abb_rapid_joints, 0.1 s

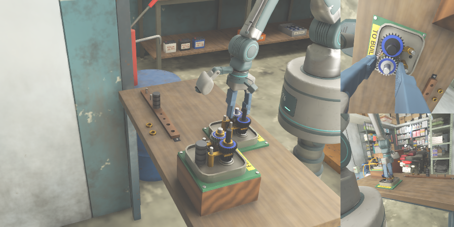R joints -25 31 118 -3 25 105, 477 206 896, 8 2 -100, 97 22 9, 50. Torso joints 196. Base. Camera 846 1301 1567, -11 -85 -51, -99 13 0
MoveAbsJ [-25.4,31.3,118.4,-2.7,25.3,104.7], vmax, fine, tool0;
g_MoveTo 49.8;
Set_torso [195.9];
Set_base [0.0,0.0,0.0];

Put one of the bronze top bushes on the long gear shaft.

MoveAbsJ [-25.2,29.0,117.8,-2.4,28.1,104.2], vmax, fine, tool0;
Set_base [0.2,0.1,0.0];
